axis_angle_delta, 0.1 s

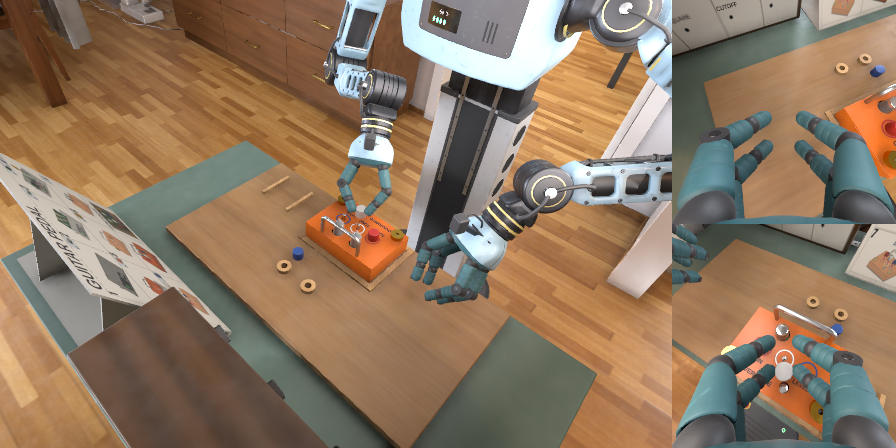R 386 15 117, 58 34 -74, 50 -87 0, 16, tips 18 -16 131, 19 16 131, -19 16 131, -19 -17 131. L 449 217 120, 58 -27 -77, -42 -91 0, 24, tips 19 20 131, 19 -21 131, -19 -20 131, -19 20 131. Base. Camera 875 367 665, -54 -46 -71, -68 73 5

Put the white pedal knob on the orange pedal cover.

right position: 0.5 0.2 0.0; thumb: 0.0 0.0 0.0; index: 0.0 0.0 0.0; middle: 0.0 -0.5 -0.1; ring: 0.0 0.5 -0.2
left position: 0.0 0.0 0.0; index: 0.0 0.0 0.0; middle: 0.0 0.0 0.0; ring: 0.0 0.0 0.0
base: 0.0 0.0 0.0
